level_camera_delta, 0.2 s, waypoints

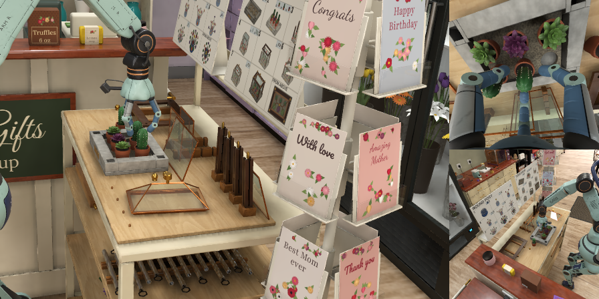R -201 667 1752, 1 100 -1, 40 0 92, 56, tips 0 -36 147, 31 18 146, -31 18 147. Base. Camera 1617, 3 38 93, 100 -7 0

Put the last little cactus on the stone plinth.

R499468501500501501501t500500500i499499500m500500500 B500500500
